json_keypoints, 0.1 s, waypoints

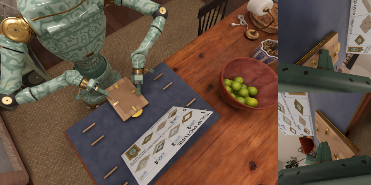R 459 -76 85, 74 48 -47, -39 -27 -88, 0. L 558 88 49, 59 -43 -68, 55 -41 73, 0. Base. Camera 833 -159 886, -30 27 -91, 63 77 2
{"right": {"points": [369.4, -133.7, 141.2, 462.5, -73.6, 93.9, 454.7, -78.9, 76.3]}, "left": {"points": [487.4, 139.6, 130.8, 563.6, 83.7, 56.2, 552.7, 91.9, 41.6]}, "base": [0.0, 0.0, 0.000]}

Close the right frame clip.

{"right": {"points": [331.5, -134.4, 126.7, 431.1, -76.0, 92.3, 424.8, -79.8, 73.5]}, "left": {"points": [486.5, 139.0, 126.9, 561.8, 83.2, 51.3, 550.8, 91.6, 36.8]}, "base": [0.3, 0.0, -0.001]}
